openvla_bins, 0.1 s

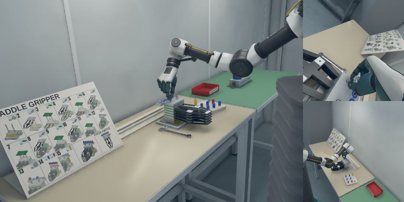R 89 -23 1266, 7 94 33, -57 31 -76, 1, tips 15 37 124, 16 59 125, 7 45 63, -10 42 56, -22 42 51. Base. Camera 1394, -7 -94 -33

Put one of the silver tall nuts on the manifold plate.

128 130 129 128 128 128 0 128 128 128 128 128 128 128 128 128 128 128 128 128 128 128 128 128 128
